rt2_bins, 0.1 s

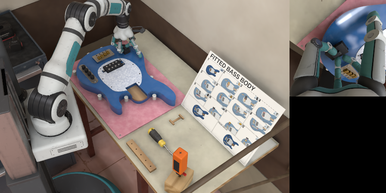R 489 501 56, -4 -3 -100, -95 -30 4, 18, tips 0 -17 129, 100 -33 139, 11 19 132, -7 10 128, -100 -32 140. Base. Camera 119 -972 1354, 21 64 -74, 94 -33 -2

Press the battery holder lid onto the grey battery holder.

0 128 128 131 128 128 128 227 128 127 129 127 129 129 128 129 129 127 129 129 128 128 128 128 128 128
